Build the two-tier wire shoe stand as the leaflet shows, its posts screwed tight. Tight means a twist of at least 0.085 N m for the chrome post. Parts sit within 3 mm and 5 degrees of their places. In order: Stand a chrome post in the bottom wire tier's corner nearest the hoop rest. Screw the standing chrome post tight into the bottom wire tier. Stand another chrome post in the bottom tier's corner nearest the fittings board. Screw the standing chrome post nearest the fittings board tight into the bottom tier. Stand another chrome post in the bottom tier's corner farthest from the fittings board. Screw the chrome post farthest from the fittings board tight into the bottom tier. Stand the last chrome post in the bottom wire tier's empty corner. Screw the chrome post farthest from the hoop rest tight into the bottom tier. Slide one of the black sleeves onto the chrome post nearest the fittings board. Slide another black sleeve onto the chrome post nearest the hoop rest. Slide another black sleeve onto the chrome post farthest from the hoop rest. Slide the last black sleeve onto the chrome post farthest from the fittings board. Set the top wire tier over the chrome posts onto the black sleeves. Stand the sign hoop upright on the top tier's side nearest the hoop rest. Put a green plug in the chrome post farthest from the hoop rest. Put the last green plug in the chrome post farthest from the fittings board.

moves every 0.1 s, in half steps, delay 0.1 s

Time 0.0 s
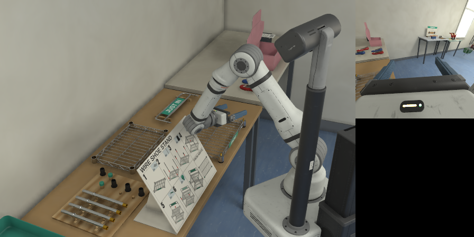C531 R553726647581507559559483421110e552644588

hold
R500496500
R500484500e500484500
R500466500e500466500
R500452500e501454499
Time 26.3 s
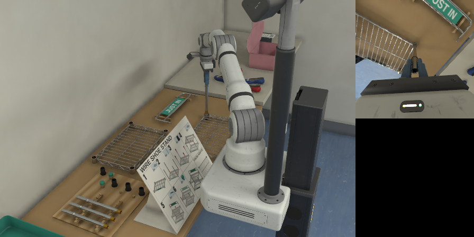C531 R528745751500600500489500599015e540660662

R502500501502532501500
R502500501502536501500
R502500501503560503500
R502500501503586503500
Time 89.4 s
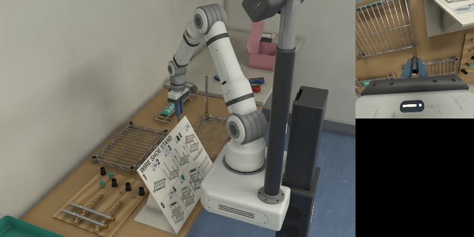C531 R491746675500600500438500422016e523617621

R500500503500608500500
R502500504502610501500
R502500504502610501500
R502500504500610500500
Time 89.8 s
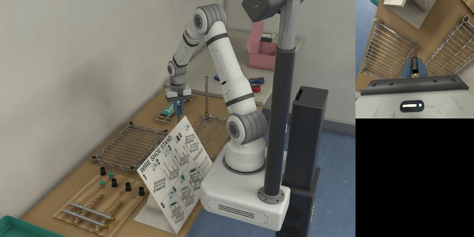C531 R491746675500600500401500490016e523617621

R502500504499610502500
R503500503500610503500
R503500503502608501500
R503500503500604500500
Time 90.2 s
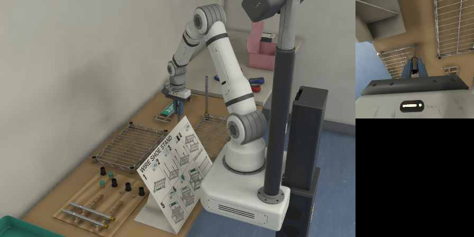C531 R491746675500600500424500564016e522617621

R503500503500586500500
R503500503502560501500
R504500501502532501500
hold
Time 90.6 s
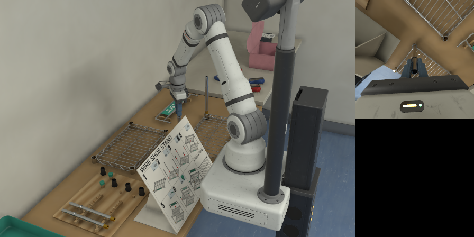C531 R491746675500600500475500597016e522617621

hold
R503500503502520501500
R503500503502540501500
R503500503502548501500
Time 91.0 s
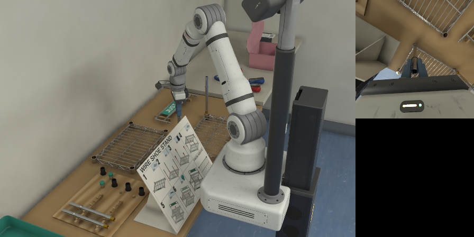C531 R491746675500600500485500599015e522617621

R502500501502544501500
R502500501500530500500
hold
hold
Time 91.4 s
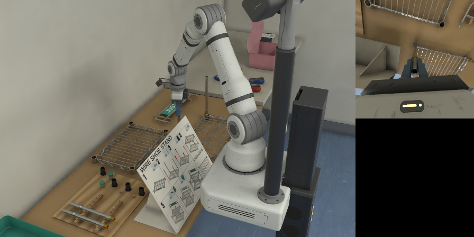C531 R491746675500600500515500599015e522617622

hold
hold
R502500501502504501500
R502500501502522501500
R502500501500536500500
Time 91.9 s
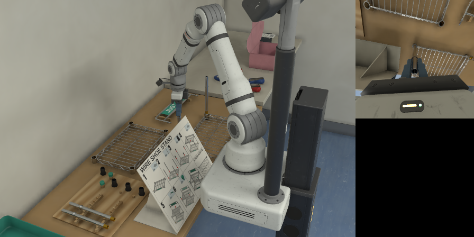C531 R491746675499600500519500598015e523617621

R502500501500528500500
hold
hold
R502500501500500500517
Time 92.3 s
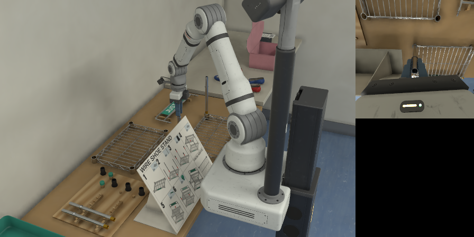C531 R491746675499600500534500594015e523617621

hold
hold
hold
R500494500
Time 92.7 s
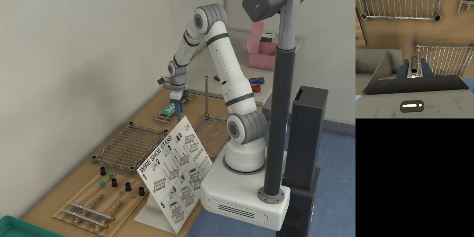C531 R491746675499600500534500594032e523617622

R500474500
R498448499
R495422493500496500500
R489410485498490499500
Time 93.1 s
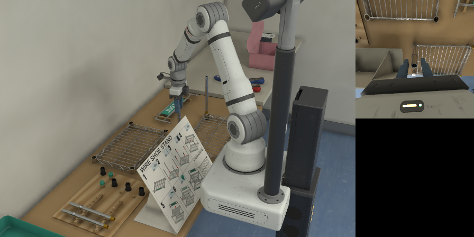C531 R491739675499600500534500594032e524615619

R473420464497474500500
R457442443494458500500
R449462434493450499500
R449476434491448498500
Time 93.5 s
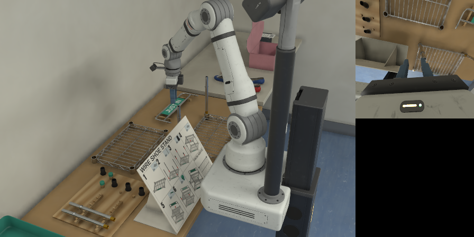C531 R485724666500600497512503599032e527608608

R451492433488448498500
R453504435486450498500
R453518435483452496500
R455528436481452495500
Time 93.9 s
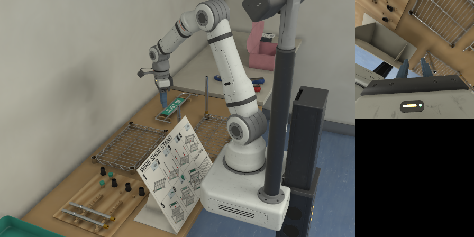C531 R474722652504599490474511596032e524608603

R456534437481452495500
R456534437481452495500
R456536437480452496500
R455536436480454496500
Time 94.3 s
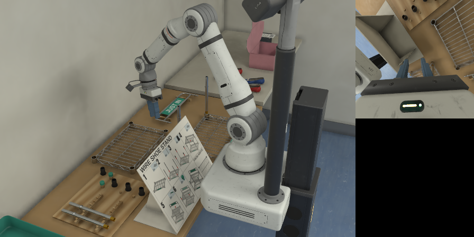C531 R465729638514597479443525579032e513612604

R456534437480454496500
R455534436478452498500
R455536436478452498500
R455536436478454498500
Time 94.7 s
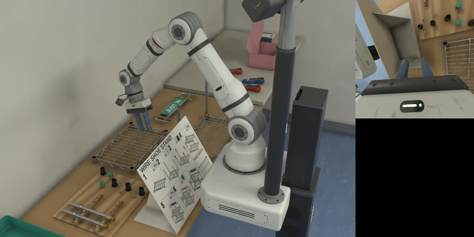C531 R455737625525592472421537550032e501619604

R455536436477454499500
R455536436476454501500
R452536436477454502500
R452536436477454502500
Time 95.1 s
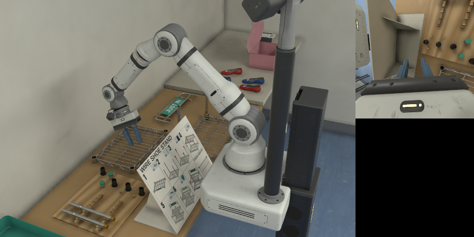C531 R446745611537587467411543514032e488628602

R451536433476454504500
R451538433476454504500
R450538432475456505500
R450540432475456505500
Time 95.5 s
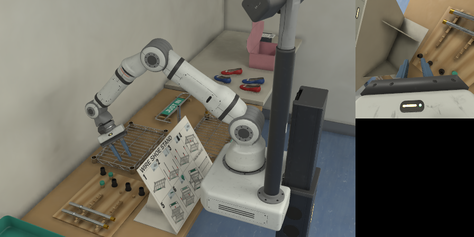C531 R435753597546582467412540475032e475639596

R449540434474456507500
R447540432474456507500
R447540432474456509500
R447540432474458509500
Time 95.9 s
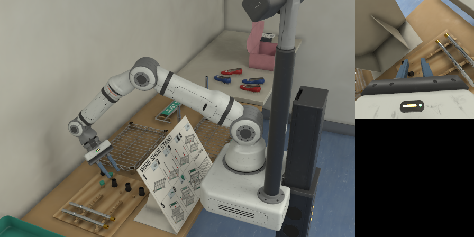C531 R424762582554578468424528441032e464653588

R446540431473458511500
R447542432474458512500
R452550439476464514500
R461558449480470512500
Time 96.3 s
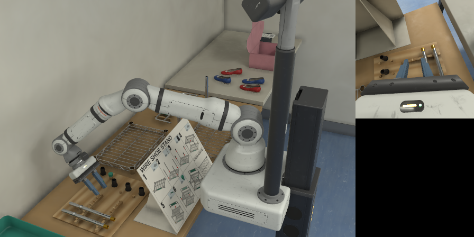C531 R413770568557577471445509417032e457669579

R478558471486482507500
R491550489
R498528499
hold
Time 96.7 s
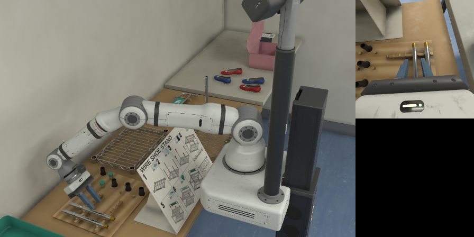C531 R409782562557576471455500411032e453684575

hold
hold
hold
R514518496
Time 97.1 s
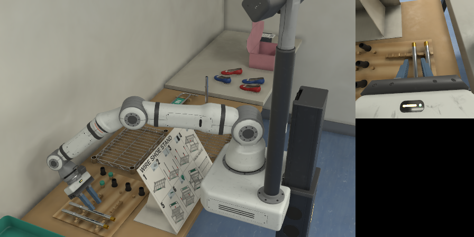C531 R409782562557577471454500411032e453685575

R525536489
R523546488
R514544493
R507542498
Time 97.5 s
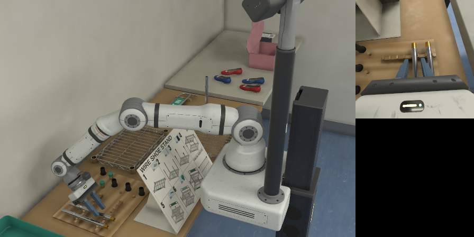C531 R413789560557577471454500411032e453686574

R503536500
R500520500
R500506500
hold
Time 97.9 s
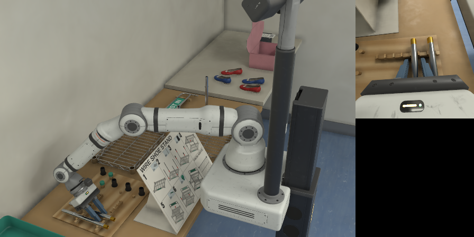C531 R413796560557577471454500411032e452691574

hold
R500500500500500500468
hold
hold
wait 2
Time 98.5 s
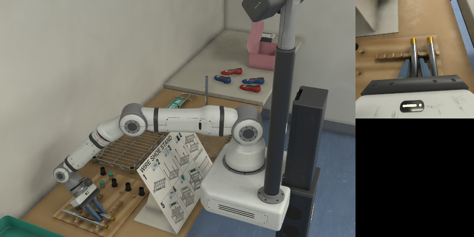C531 R413796560557577471454500411021e452691574

hold
hold
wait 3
R500474500
R502446501
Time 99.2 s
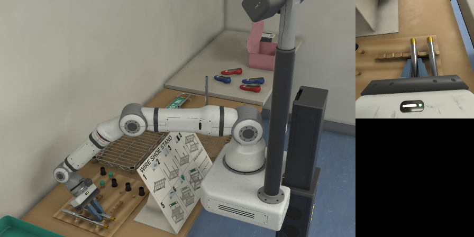C531 R413796560557577471454500411015e452691574

R506424508499504502500
R514420514496508505500
R524426531495514509500
R534436544494518513500
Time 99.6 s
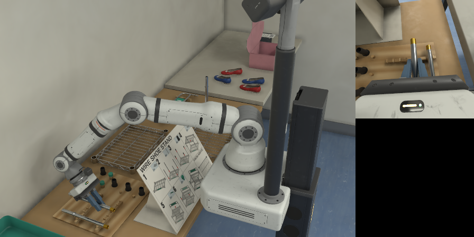C531 R414782562555577468452498412015e454677576

R540442555493524518500
R544444560493528520500
R545442564498530524500
R547440568501530527500
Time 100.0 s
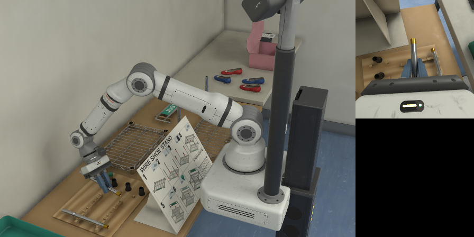C531 R422770573539581456438487422015e464654586

R549440569507530529500
R549440572510532529500
R549440575515532528500
R548440577520530529500
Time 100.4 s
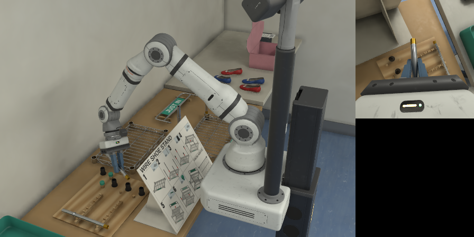C531 R432757588510588453426475438015e481632595

R551442576522530529500
R554444579525530526500
R557448582529532524500
R558452583532532521500
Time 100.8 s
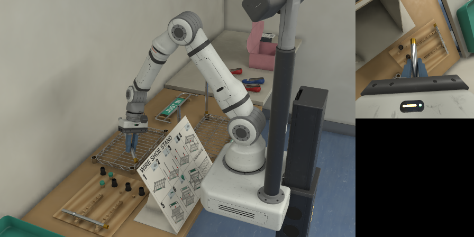C531 R443745605481593469419467451015e503615596

R563454584534530518500
R564456585536530517500
R569460586537530512500
R572464586538532508500
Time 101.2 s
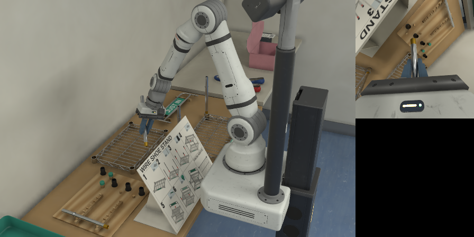C531 R456735623463593498414465462015e523605592

R574466586539532504500
R577470585538530501500
R582474586537530497500
R584480586535532493500
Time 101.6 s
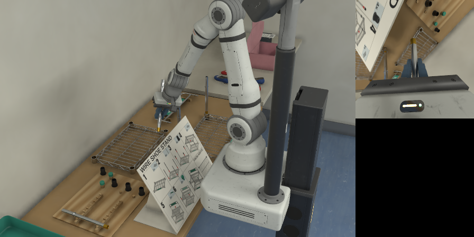C531 R472727641462587531408470473015e535600585

R587484583532532487500
R588488582528530485500
R589492580525528482500
R589496580524528481500
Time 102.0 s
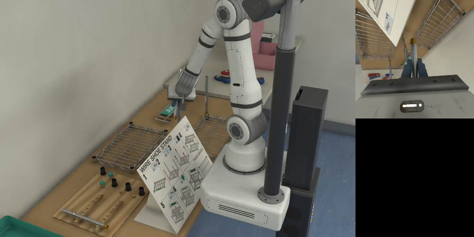C531 R491723658478579557402481489015e539600585

R588502579521526481500
R586508578517524483500
R588516576513520482500
R587522573510518485500
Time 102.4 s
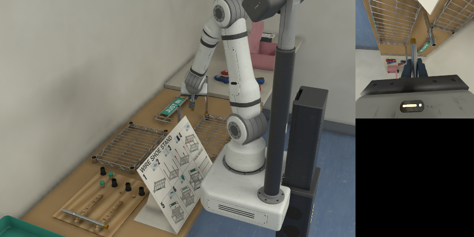C531 R510723675500571570400495506015e537601593

R584528571507514488500
R583532569506512490500
R580540567504508493500
R578546565501506496500
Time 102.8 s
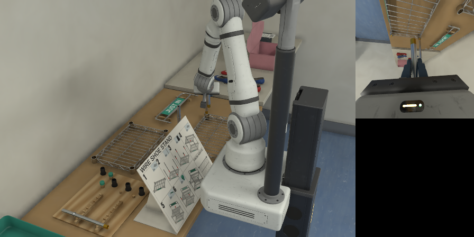C531 R529728689515566574402504517015e537606607

R577550564
R575552563
R574554562500500503500
R574554562
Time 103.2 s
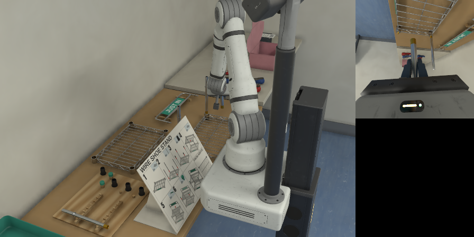C531 R546738703519565573402506520015e542614624

R575552563502498504500
R576552561502496504500
R575552560503496505500
R571554559503496505500
